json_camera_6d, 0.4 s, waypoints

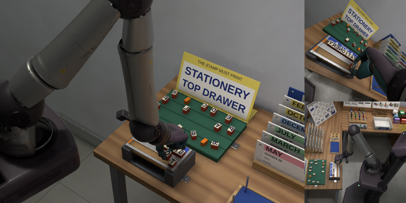R 45 147 1325, 3 74 67, 60 -55 58, 8, tips 15 30 124, 15 62 125, 6 45 63, -10 42 56, -22 42 51. Base. Camera 1087, -3 -74 -67
{"arm": {"position": [0.045, 0.147, 1.325], "rotation": [-0.799, -0.387, 0.460, 0.601, -0.546, 0.584], "gripper": 0.008, "thumb": [0.015, 0.030, 0.124], "index": [0.015, 0.062, 0.125], "middle": [0.006, 0.045, 0.063], "ring": [-0.010, 0.042, 0.056], "little": [-0.022, 0.042, 0.051]}, "base": [0.000, 0.000, 0.000]}

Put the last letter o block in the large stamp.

{"arm": {"position": [0.045, 0.150, 1.329], "rotation": [-0.801, -0.386, 0.458, 0.598, -0.545, 0.587], "gripper": 0.000, "thumb": [0.017, 0.047, 0.119], "index": [0.019, 0.046, 0.120], "middle": [0.006, 0.044, 0.064], "ring": [-0.010, 0.042, 0.056], "little": [-0.021, 0.042, 0.050]}, "base": [0.000, 0.001, 0.000]}
